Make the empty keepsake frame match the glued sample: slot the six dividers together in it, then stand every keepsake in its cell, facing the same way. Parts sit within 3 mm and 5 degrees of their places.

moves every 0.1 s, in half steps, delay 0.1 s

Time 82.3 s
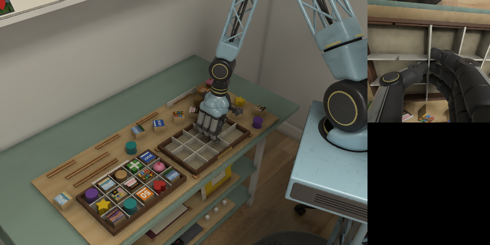C539 R527738528494599491431490428000t500489675i530509678m500509677r470509678e564559530

hold
hold
Rt500510495i500493497m500495498r500493497
Rt500499500i500499500m500499500r500499500
R500498500i500501500m500501500r500501500
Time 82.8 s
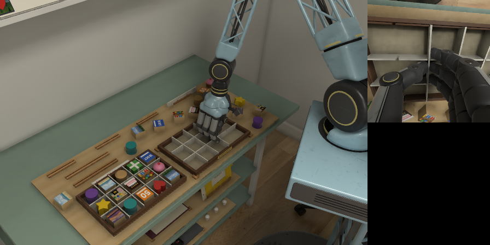C539 R527738528494599491431490428000t500488675i530509678m500509677r470509678e564559530

hold
Rt500500499i500501500m500501500r500501500
Rt500499500i500501500m500501500r500501500
Rt500495499i500505499m500505499r500505499
Rt500493500i500508499m500507500r500508499
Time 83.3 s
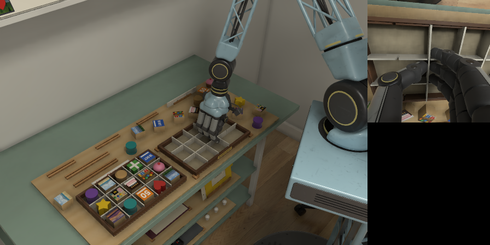C539 R527738528494599491431490428002t500486676i530511679m500511677r470511679e564559530

Rt500494500i500506499
Rt500497500r500504500
Ri500501500m500501501
hold
hold
R500480500
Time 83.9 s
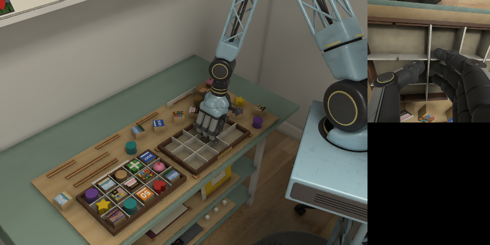C539 R527738528494599491431490428014t500480675i530518678m500518678r470518678e564559530

R497460507500502500500
R483450534501518502500
R464456566500536500500
R450468588498552501500
R446478596498562501500
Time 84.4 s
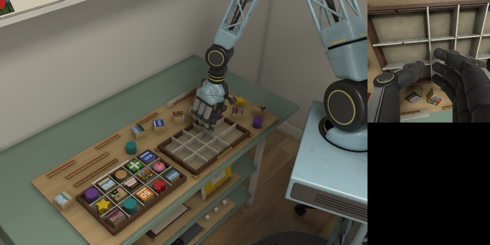C539 R522728537493599493420490441014t500480675i530518678m500518678r470518678e571554528

R447488597500568500500
R445492599503568500500
R445496599503568500500
R444498600503568500500
R444502600503568500500
